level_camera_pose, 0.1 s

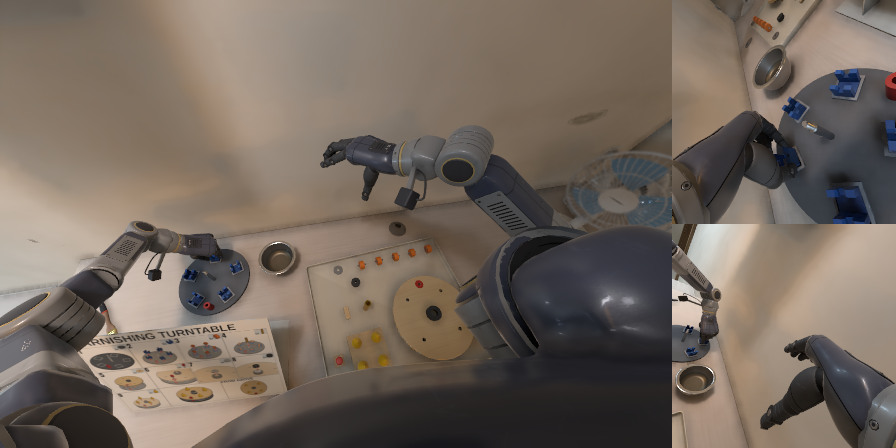R 22 366 354, -35 91 23, -77 -42 49, 96, tips 15 -12 123, 21 106 124, 4 106 125, -13 107 122, -28 104 102. L -437 739 334, -10 99 14, -98 -7 -21, 15, tips 15 -25 124, 15 -64 126, 7 -45 63, -10 -43 56, -22 -42 51. Base. Head -17 57. Camera 786, 0 84 54, 100 0 0
R506591339465591523423458549096t500500500i500500500m500500500r500500500l500500500 L391685334490599514402493479015t500500500i500500500m500500500r500500500l500500500 B500500500 E500500

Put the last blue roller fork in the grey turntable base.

L391685334493598518402497479000t501486497i503515495r500501500l501501501
